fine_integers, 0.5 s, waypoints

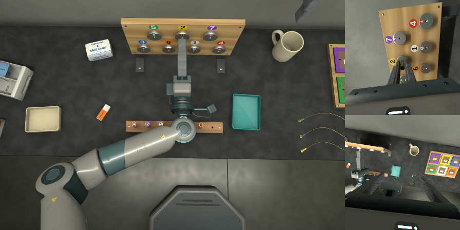R 700 -182 457, 0 0 -100, 0 -100 0, 128. L 750 121 218, 100 1 0, 0 -3 -100, 15. Camera 395 142 928, 20 1 -98, 2 -100 0
69953,-18189,45713,31396,18,-27,12800,74971,12063,21801,-12400,11885,-12280,1503

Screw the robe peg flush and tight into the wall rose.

69930,-18277,45713,31393,16,-25,12800,74945,12014,21792,-2904,15536,-2942,0
